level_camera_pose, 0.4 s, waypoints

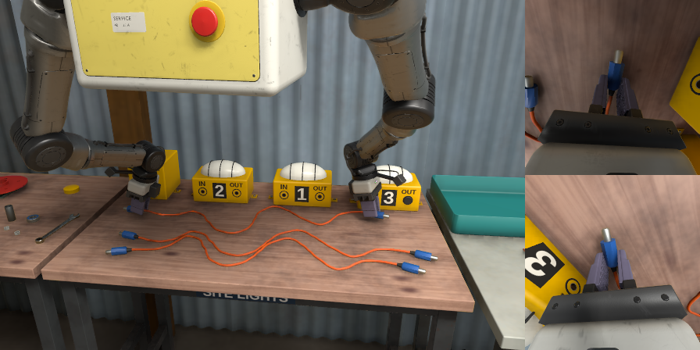R 301 555 1099, 21 97 -12, -49 0 -87, 18. L -381 559 1156, -28 96 7, 24 0 97, 18. Base. Camera 589, -1 37 93, 100 2 0
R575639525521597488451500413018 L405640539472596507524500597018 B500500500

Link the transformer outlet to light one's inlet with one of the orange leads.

R569629523523597493473500404000 L405636539474596512541500591000
